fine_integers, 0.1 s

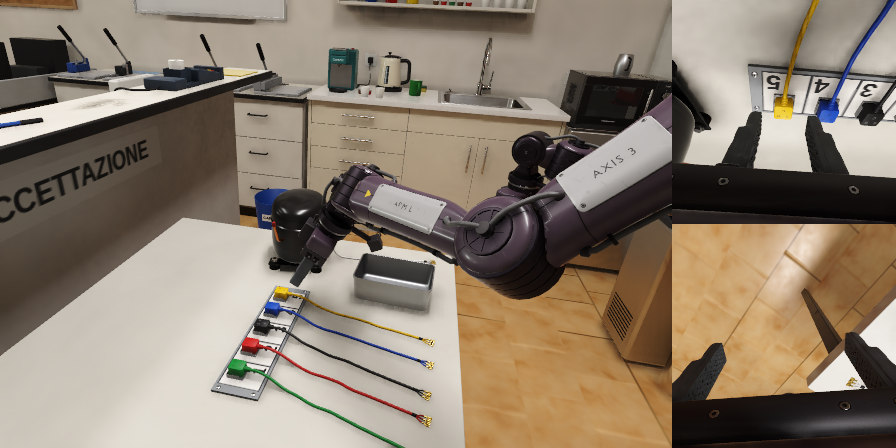R 512 -39 105, 0 0 -100, 0 100 0, 110. L 622 431 73, 31 35 -88, -75 66 0, 40. Camera -52 745 537, 78 -45 -43, -48 -88 5
51177,-3937,10468,-2,-31400,28,11000,62243,43051,7264,-11111,24464,2781,3994

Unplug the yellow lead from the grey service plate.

51203,-3930,10431,-2,-31405,11,11000,64047,45152,5077,-11090,24444,2761,3994
